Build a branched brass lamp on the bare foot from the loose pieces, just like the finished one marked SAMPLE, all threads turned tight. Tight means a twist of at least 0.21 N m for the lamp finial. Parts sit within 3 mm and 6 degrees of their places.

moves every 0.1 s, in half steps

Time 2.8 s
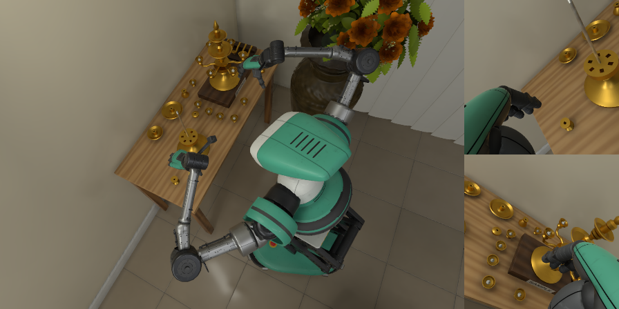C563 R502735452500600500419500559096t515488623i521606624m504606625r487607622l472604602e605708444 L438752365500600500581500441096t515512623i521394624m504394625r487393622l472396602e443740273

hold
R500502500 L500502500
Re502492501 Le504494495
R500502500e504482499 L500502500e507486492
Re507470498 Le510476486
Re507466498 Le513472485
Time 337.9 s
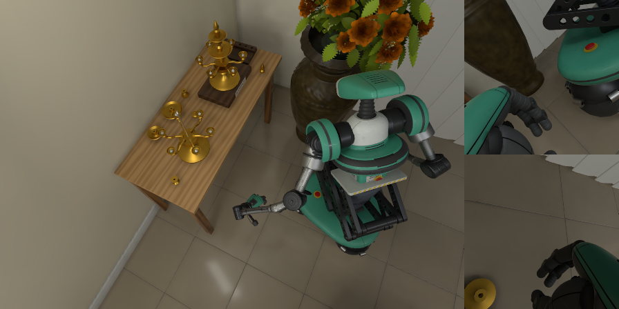C563 R711944451478596483584528546017t516545622i520580626m504574625r491531579l482532571e717832388 L510915370524596512432525431024t514473624i524434625m507434625r490460566l478460560e548832351

hold
Rt501489501
Rt499487501i500501500
Rt499489501
hold
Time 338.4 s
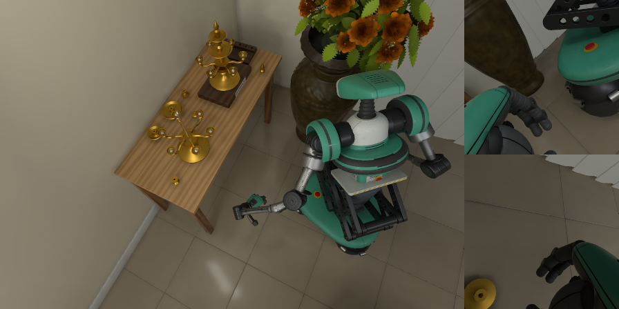C563 R711944451478596483584528546039t515526624i521580625m504580625r491531579l482532571e717832388 L510915370524596512432525431024t514473624i524434625m507434625r490460566l478460560e548832351

hold
hold
hold
R495522503500496500500
R488546505499492502500
R481568507499488504500
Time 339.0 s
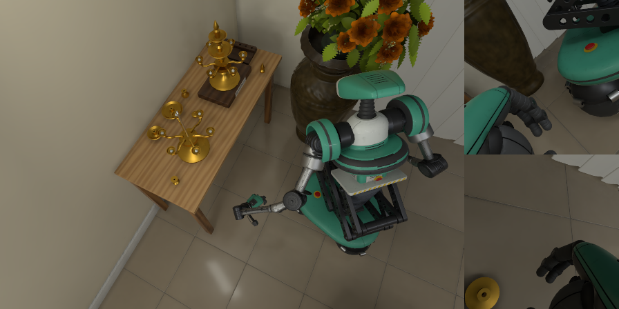C563 R710949452478596482583528549041t515524625i521580625m504580625r491531579l482532571e716835389 L510915370524596512432525431024t514473624i524434625m507434625r490460566l478460560e548832351

R479578506499486504500
R477590507499482502500
R474596509499482502500e470554558
R474596509499482502500
R476592509499484504500
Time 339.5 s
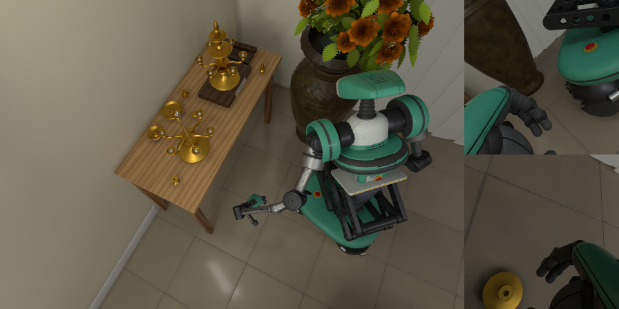C563 R705971454478595478574530560041t515524625i521580625m504580625r491531579l482532571e709848402 L510915370524596512432525431024t514473624i524434625m507434625r490460566l478460560e548832351

R477580506499484504500
R483566507499488502500
R486550504500490500500
R491536503500492500500
R494520500
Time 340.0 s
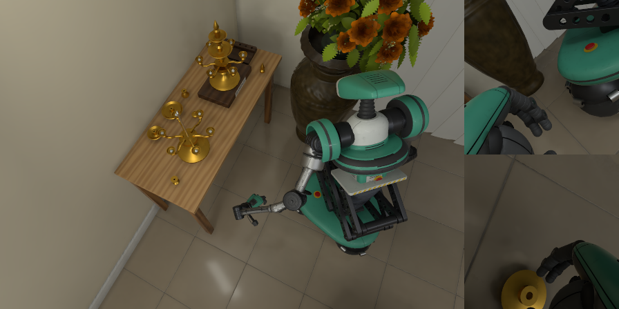C563 R700988455479595475567533567041t515524625i521580625m504580625r491531579l482532571e699856416 L510915370524596512432525431024t514473624i524434625m507434625r490460566l478460560e548832351

hold
hold
hold
R503512499
R503524497
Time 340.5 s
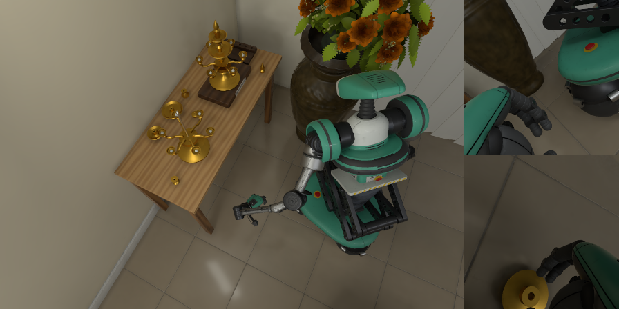C563 R701990455479595475567532567041t515524625i521580625m504580625r491531579l482532571e698857418 L510915370524596512432525431024t514473624i524434625m507434625r490460566l478460560e548832351

R503528497
R501522498
R498516499
R498512499
R502508501
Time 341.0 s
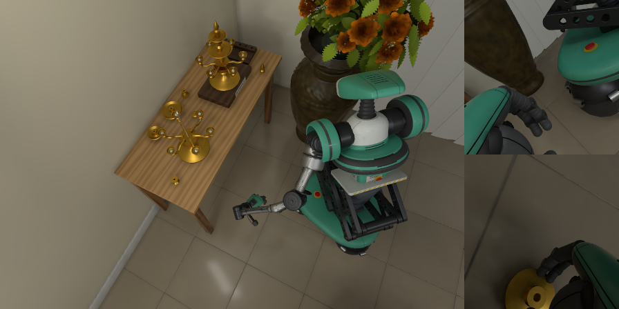C563 R701995454479595475567532567041t515524625i521580625m504580625r491531579l482532571e691860428 L510915370524596512432525431024t514473624i524434625m507434625r490460566l478460560e548832351

R503506503
R503504503
R503504503i501503500
R501506503i501505501e490502539
R503504503i501507501m500501501e487500550
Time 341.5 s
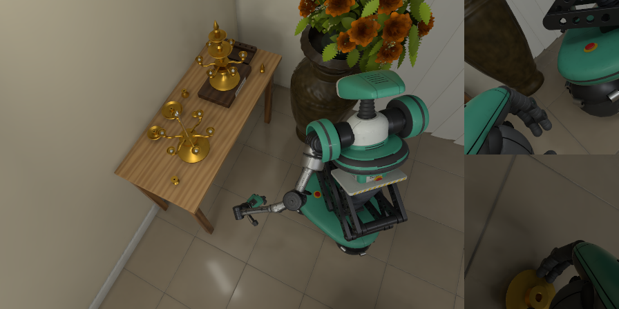C563 R702996455479595476567532567040t515524625i521579625m504580625r491531579l482532571e689860434 L510915370524596512432525431024t514473624i524434625m507434625r490460566l478460560e548832351

Ri501508501e488500538
Ri500505500m501501502
Ri499499499
Ri499495499m501504502
Rm500504501
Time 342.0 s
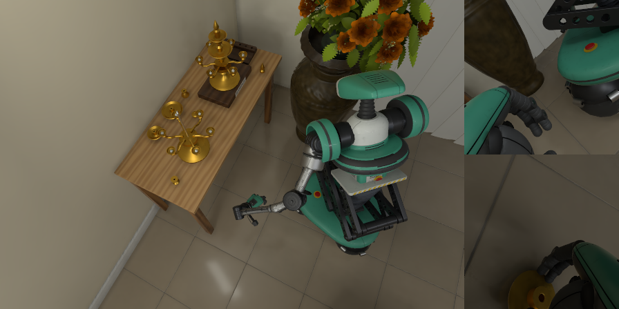C563 R702996455479595475567532567043t515524625i521583625m505581626r491531579l482532571e688860439 L510915370524596512432525431024t514473624i524434625m507434625r490460566l478460560e548832351

Ri500497500
Rm499503500
Rm499501499
Rt500508500m499499499
Ri500499500m500497498
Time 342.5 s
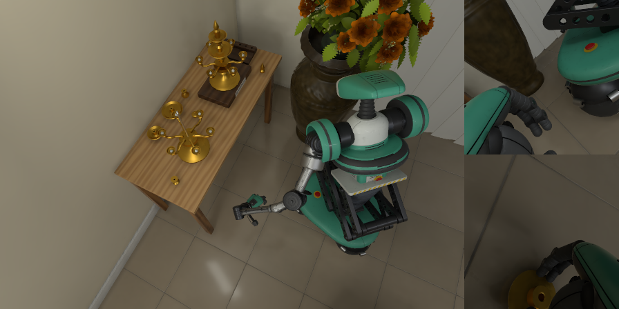C563 R702996456479595475567532567039t515527625i521580625m503582625r491531579l482532571e688860439 L510915370524596512432525431024t514473624i524434625m507434625r490460566l478460560e548832351

Rm500496499
Rt500506499
Rt500509498i500500501m500500501
Rt500511497
Rt499511497
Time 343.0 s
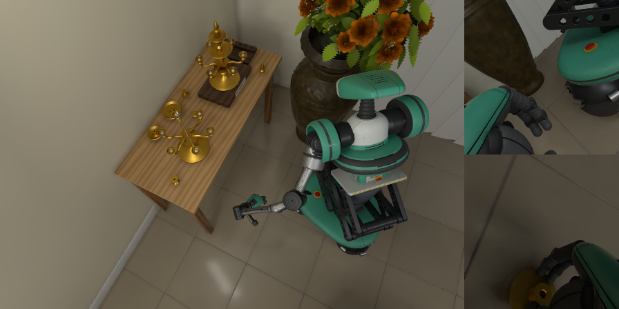C563 R702996455479595475567532567034t515532624i521582626m504579625r491531579l482532571e688860439 L510915370524596512432525431024t514473624i524434625m507434625r490460566l478460560e548832351

Rt500510497i500497500m500501500
Ri500496499m501502501
hold
hold
Rt501497501i500501500m500501500
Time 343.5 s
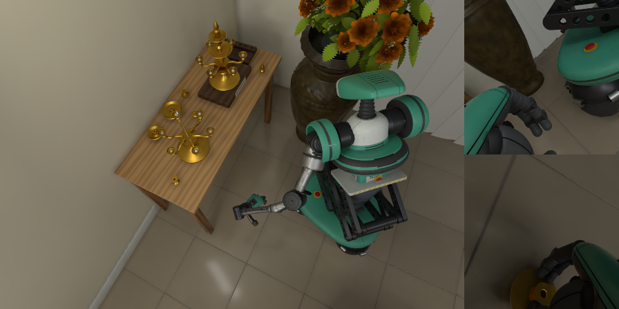C563 R702996455479595475567532567032t515533624i521579625m504580625r491531579l482532571e688860439 L510915370524596512432525431024t514473624i524434625m507434625r490460566l478460560e548832351

Ri500503500
Ri499504500
R502500501t501500500i499505500
R503500499t501503498m499501501
R503500497t500505498
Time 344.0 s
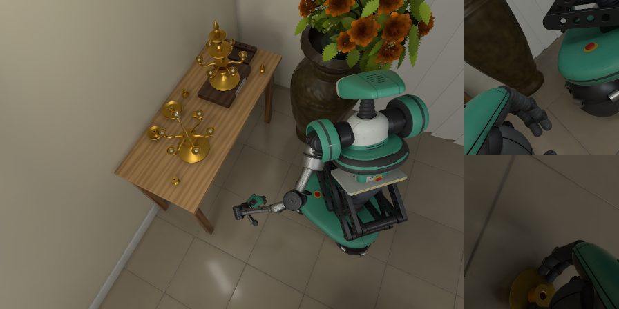C563 R702996455479595475567532567037t516530624i520584625m504581625r491531579l482532571e688860439 L510915370524596512432525431024t514473624i524434625m507434625r490460566l478460560e548832351

R503500497
Rt499501501i501496500m501499500
R503500499t498503501m501498499
R503500499t498505500m502497499
Rt497507499i500497500m501498499
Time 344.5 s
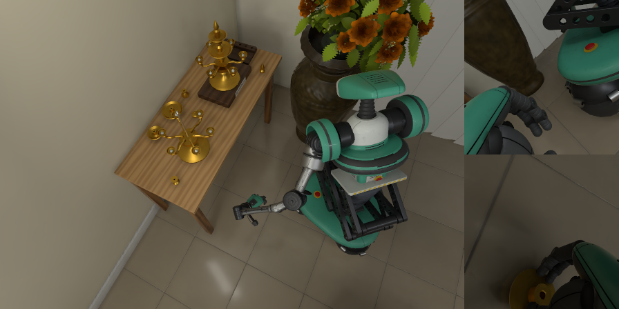C563 R702996455479595475567532567034t515531625i521581625m505579625r491531579l482532571e688860439 L510915370524596512432525431024t514473624i524434625m507434625r490460566l478460560e548832351

Rt498508497i500496500m500501500
Rt499518495i500492501m499493501
Rt501521494m498494502
Rt503524493
Rt504524493m499494502
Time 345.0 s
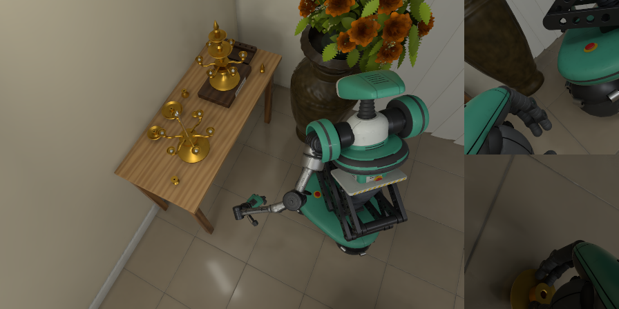C563 R702996455479595475567532567027t513533625i521576626m503575626r491531579l482532571e688860439 L510915370524596512432525431024t514473624i524434625m507434625r490460566l478460560e548832351

Rt505524493m499494502
Ri500498500
Rt505523493m499494501
hold
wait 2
Re505502485
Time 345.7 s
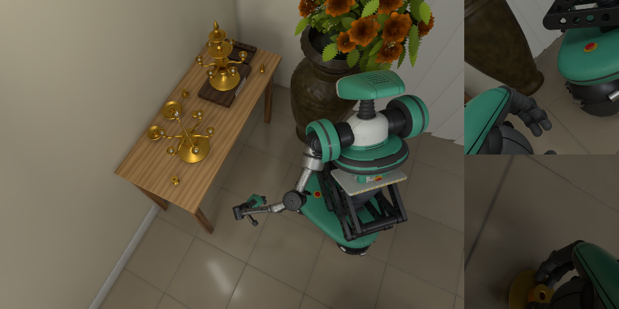C563 R703995455480595475567532567026t514532626i521574626m502571627r491531579l482532571e688860439 L510915370524596512432525431024t514473624i524434625m507434625r490460566l478460560e548832351

R499500496e510502468
R501498496e512500462
R501496496e512500468
Re507500483
Rt499505497m500495500
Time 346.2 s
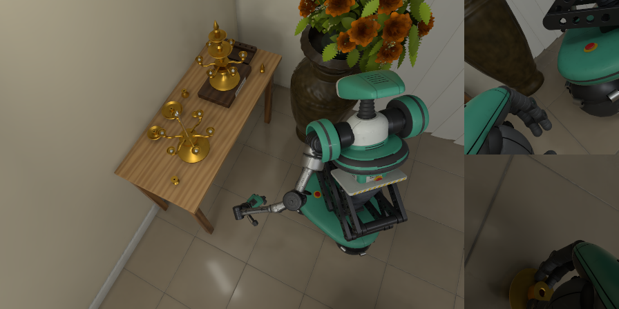C563 R703995455479595475567532567023t516535626i521574626m502571628r491531579l482532571e691860431 L510915370524596512432525431024t514473624i524434625m507434625r490460566l478460560e548832351

Rt497501498m501494500
Rt495498498m501494499
Rt494502498m501494499
Rt496508497i501493500m502489497
Rt499515496m502488496
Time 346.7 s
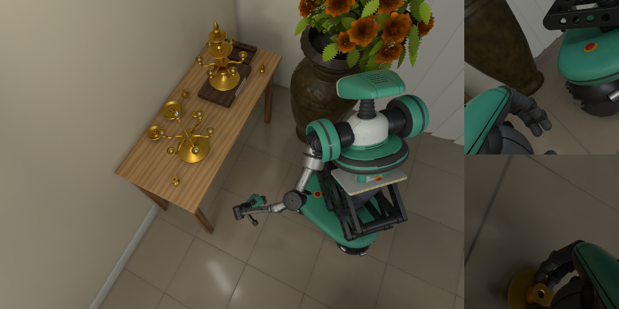C563 R703995455479595475567532567024t512531624i521573626m503568628r491531579l482532571e691860432 L510915370524596512432525431024t514473624i524434625m507434625r490460566l478460560e548832351

Rt503521494i500493500m503488495
Rt505523493i499493499
Rt506523493i499493500
Rt506523493
hold
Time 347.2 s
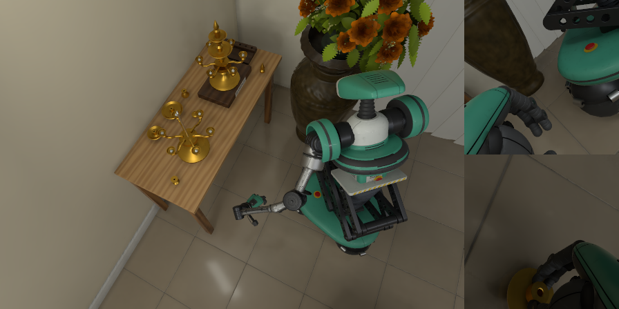C563 R703995455479595475567532567019t515533625i522568628m505568627r491531579l482532571e691860431 L510915370524596512432525431024t514473624i524434625m507434625r490460566l478460560e548832351

hold
hold
hold
R501496503
R502490501
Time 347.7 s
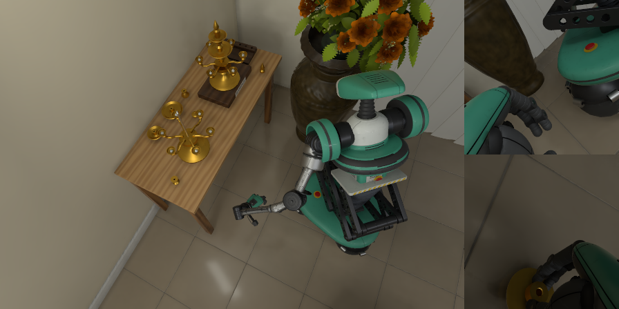C563 R703995455479595475567532567019t517534625i522569628m505567627r491531579l482532571e691860431 L510915370524596512432525431024t514473624i524434625m507434625r490460566l478460560e548832351

R502484501
R500482500
R500482500
R500480500
R502480501
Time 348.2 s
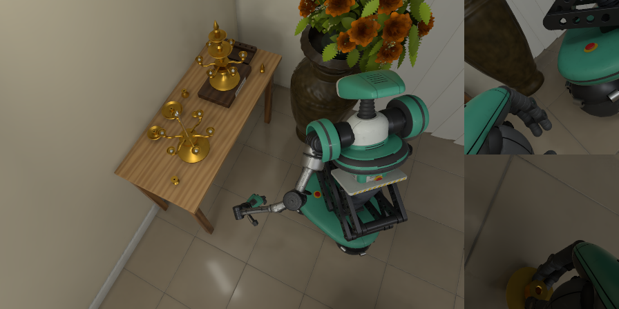C563 R703991455479595475567532567019t519535625i522570628m505568628r491531579l482532571e696858421 L510915370524596512432525431024t514473624i524434625m507434625r490460566l478460560e548832351

R502482501
R501490498
hold
R500498500
hold
hold
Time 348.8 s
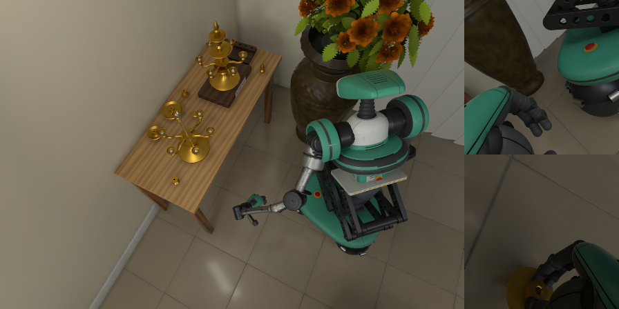C563 R703989455479595475567532567019t519536625i522570628m505568628r491531579l482532571e699857418 L510915370524596512432525431024t514473624i524434625m507434625r490460566l478460560e548832351

hold
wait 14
R503492503503500499500
R506484506504500495500
R510478507507500492500
R511474512509500490500
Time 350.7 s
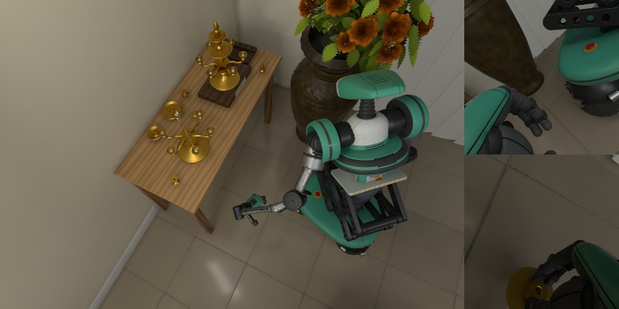C563 R704986456483596478568528568019t519536625i522570628m505568628r491531579l482532571e699856415 L510915370524596512432525431024t514473624i524434625m507434625r490460566l478460560e548832351

R515470513512500489500e515490473
R516466517512500489500e522486477
R518464516512500487500e518486474
R516464515512500487500e508488473
R515466513512500489500e511490478
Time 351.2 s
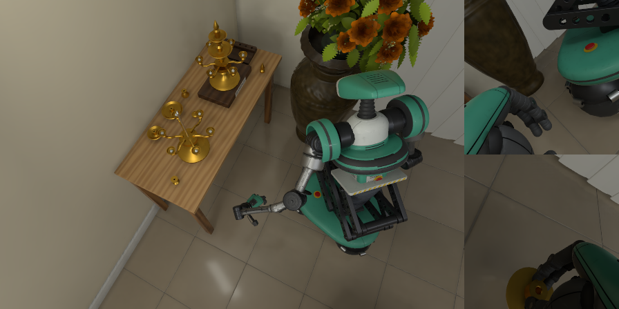C563 R708978461493599488570513570019t519535625i522570628m505568628r491531579l482532571e702853409 L510915370524596512432525431024t514473624i524434625m507434625r490460566l478460560e548832351

R512470514511498491500e512492483
R512476510509498492500e512494489
R508482507506500494500e510496495
Re509496499
R502494501503500499500
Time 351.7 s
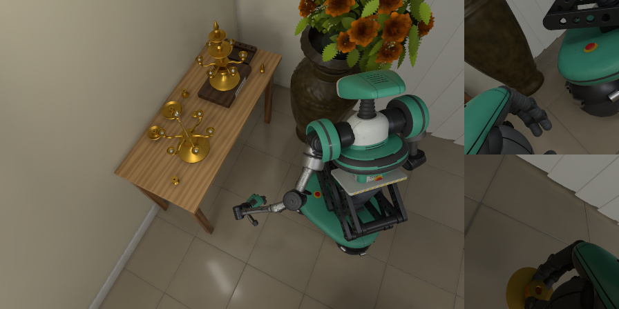C563 R711974463498600494570506571019t519535625i522570628m505568628r491531579l482532571e705851406 L510915370524596512432525431024t514473624i524434625m507434625r490460566l478460560e548831351

hold
hold
hold
R499494502 L500498500
R499488504e500492500 L499490502e501492498
R500478506e499482502 L499480502502500501500e501482498
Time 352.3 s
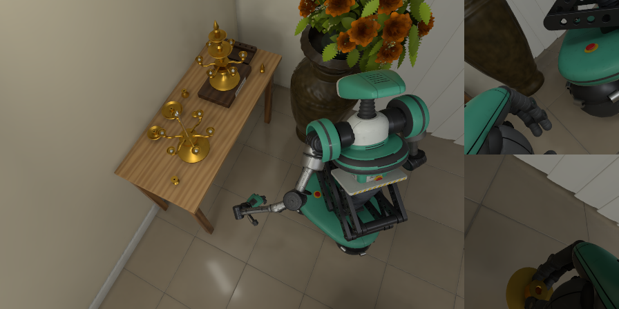C563 R711972463498600495570505571019t519535625i522570628m505568628r491531579l482532571e705850406 L510914370524596512432525431024t514473624i524434625m507434625r490460566l478460560e548831351

R498466508502500501500e497470503 L499470502e499470496
R498458506e495460503 L499462502e497460495
R497450501e496452499 L499454502e498452493
R499442502e499446496 L500446500500500500500e501448490
R500440500500500500500e502446492 L500442500e502446486
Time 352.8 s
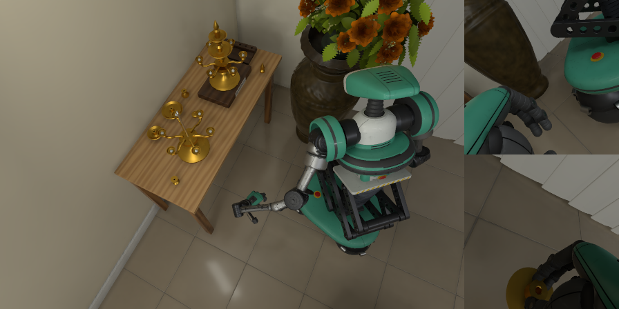C563 R710960465498600496570505571019t519535625i522570628m505568628r491531579l482532571e704840406 L510902371524596513432526431024t514473624i524434625m507434625r490460566l478460560e548821349

R500444500e499448496 L500446500e501450490
R501452498e496452501 L500454500e498452493
R498454499e493452502 L500456500e497454495
R500452500e495452503 L500456500500500500500e498452493
R498454499e494452505 L500456500e497452495
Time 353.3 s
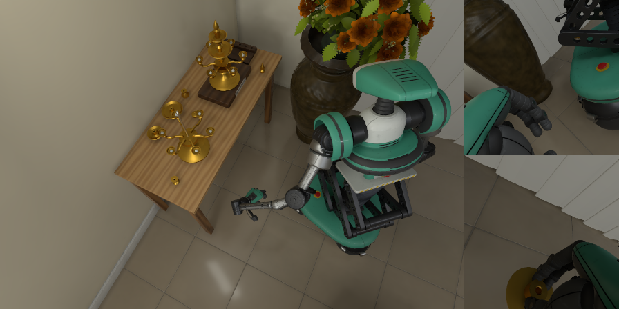C563 R710948465498600496570505571019t519535625i522570628m505568628r491531579l482532571e704828406 L510890371523596513432526431024t514473624i524434625m507434625r490460566l478460560e548809347

R500454500e494452505 L501456498e497452495
R498456499e494452506 L501456498e497454495
R500452500e495452503 L501456498e500454494
R501454498e495452503 L501456498e497454495
R501452498e496452501 L500454500e500454494
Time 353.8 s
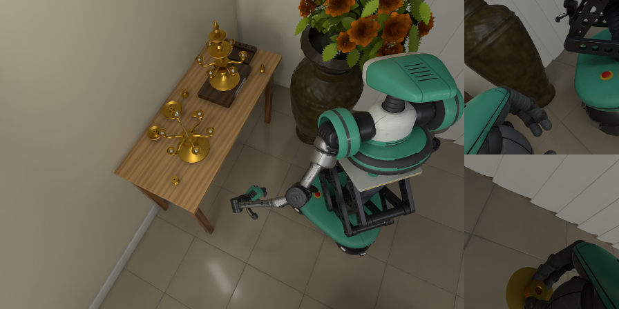C563 R710938465497600496570505571019t519535625i522570628m505568628r491531579l482532571e702816407 L510880371523596513432526431024t514473624i524434625m507434625r490460566l478460560e548797345

R501456498e494452505 L500456500e497454495
R500454500e495452503 L500456500e497454495
R501456498e494454506 L501458498e497454497
R501454498e494452506 L499458497e499454497
R499454497e494450505 L501454498e499454496
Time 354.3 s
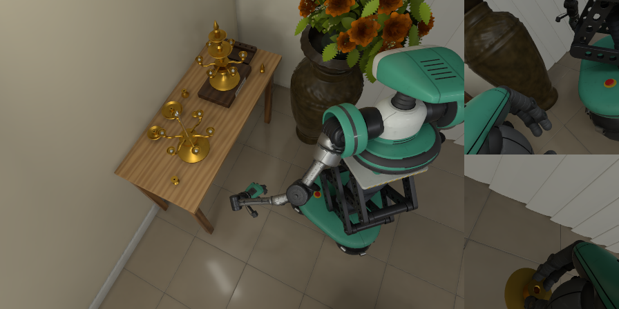C563 R710926464498600496570505571018t520536625i522571628m505567627r491531579l482532571e700804409 L510868370523596513432526431024t514473624i524434625m507434625r490460566l478460560e547785344

R498454499e494452505 L500454500e499454496
R501454498e495452503 L501456498e500454494
R501454498e494452505 L501458498e497454497
R501452496e495452503 L501454498498500499500e499454496
R501454496498500499500e494450506 L501454498e499454496
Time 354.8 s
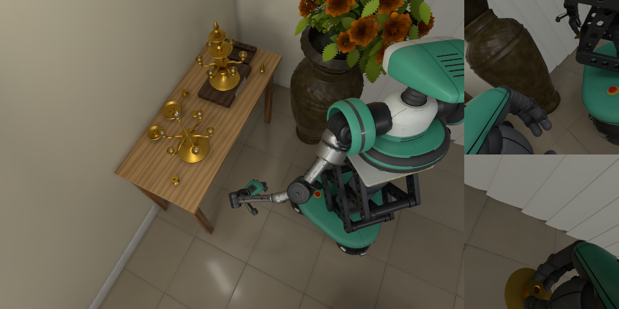C563 R710915464498600496570505571018t520536625i522571628m505567627r491531579l482532571e699792410 L510856370524596512432525431024t514473624i524434625m507434625r490460566l478460560e547774343

R501458496e492452512 L501456498e497454497
R501464498e487452527 L501464498e496456501
R501472498e482456538 L501472498e494462505
R503480499e482470536 L500482500e494476505
Re490488520 L500492500498500499500e497490501
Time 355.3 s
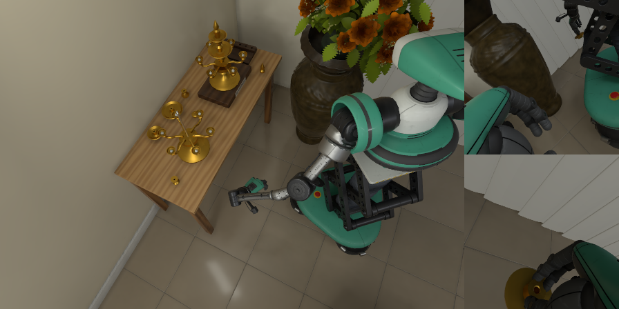C563 R711908463498600495570505571018t520536625i522571628m505567627r491531579l482532571e695780417 L510849370524596512432526431024t514473624i524434625m507434625r490460566l478460560e546764343

Re496500505 L498498499e501500498
Re501504498 Le501502496
Re501504498
Re501502498
Re501502498
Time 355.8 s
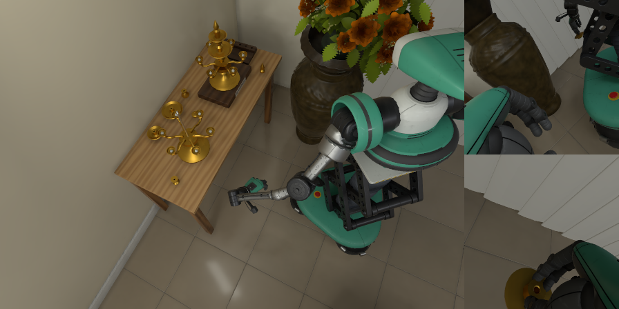C563 R711908463498600495570505571018t520536625i522571628m505567627r491531579l482532571e695780418 L510850370524596512432525431024t514473624i524434625m507434625r490460566l478460560e546763344

Re501502498
Re502502501
Re502502501 B500502501
Re503502499 B501507504
Re501502498 B502514509
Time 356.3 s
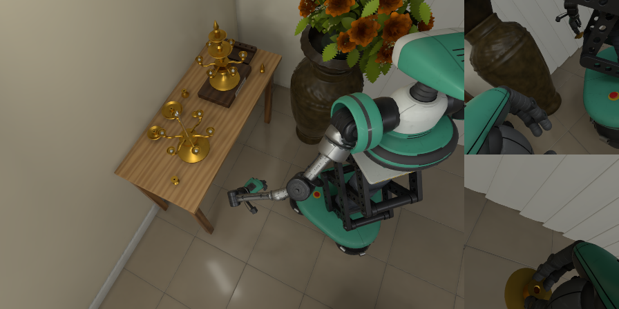C563 R710908463498600495570505571018t520536625i522571628m505567627r491531579l482532571e694780418 L509849369524596512433525430024t514473624i524434625m507434625r490460566l478460560e545763343

Re501502498 L498502499 B502522515
Re500502500 B503530520
Re500502500 B503537525
Re500502500 B504544529
R498498499e501502498 B504549532
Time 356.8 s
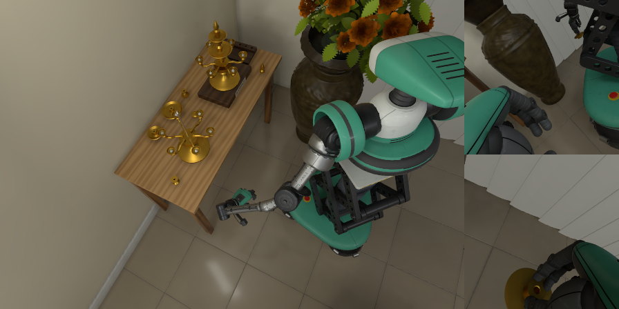C563 R684908465498600494564505577018t520536625i522571628m505567627r491531579l482532571e675780419 L493849355523596514439525425024t514473624i524434625m507434625r490460566l478460560e533763333

Re501502498 B505554535
Re501502498 B505558538
Re500502500 B505562541
Re502502501 B505563542
Re502502501 B505564542
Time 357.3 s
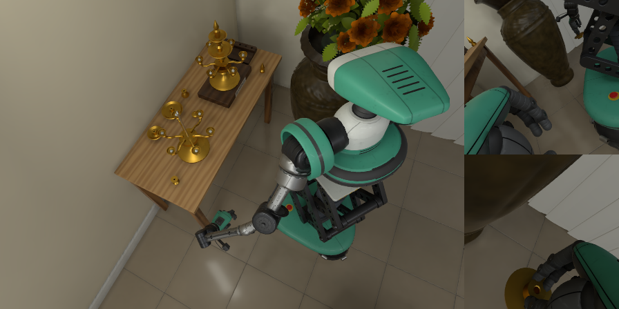C563 R643908464499600494553505585018t520536625i522571628m505567627r491531579l482532571e641780417 L468850329521596517450525417024t514473624i524434625m507434625r490460566l478460560e512763313

Re503502499 B505564542
Re501502498 B505563541
Re501502498 B505560540
Re500502500 B505556537
Re502502501 B505552534
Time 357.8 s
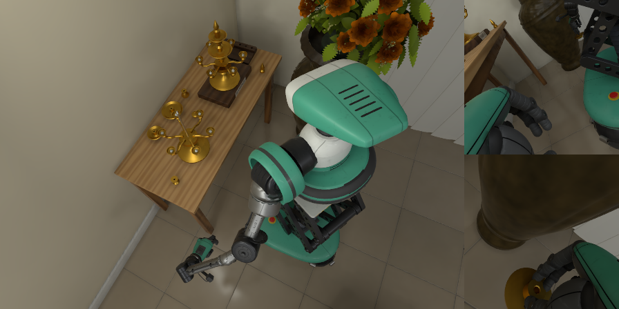C563 R602908457500600494540505591018t520536625i522571628m505567627r491531579l482532571e606780410 L448850299518596519462525411024t514473624i524434625m507434625r490460566l478460560e492763290

Re502502501 B504547531
Re503502499 B504541527
Re501502498 B503534522
Re501502498 B503527517
Re502502501 B502519513
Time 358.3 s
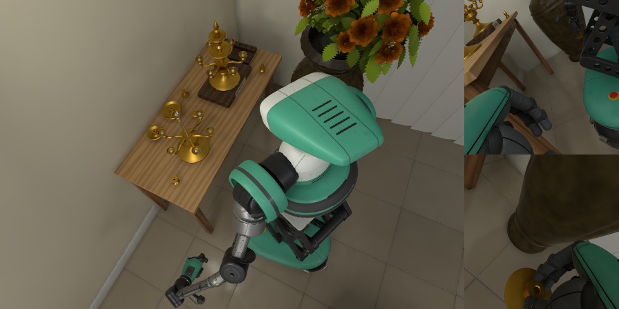C563 R578908451501600494533505594018t520536625i522571628m505567627r491531579l482532571e585780403 L437850280517596521469525408024t514473624i524434625m507434625r490460566l478460560e482763273

Re502502501 B501511508
Re502502501
Re500502500
Re502502501
Re503502499
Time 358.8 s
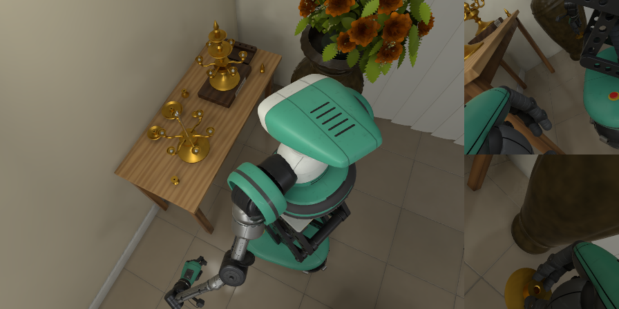C563 R576908450500600494532505595018t520536625i522571628m505567627r491531579l482532571e582780403 L437849278516596521470525408024t514473624i524434625m507434625r490460566l478460560e481763271

Re503502499
Re500502500
Re500502500
Re500502500
Re501502498
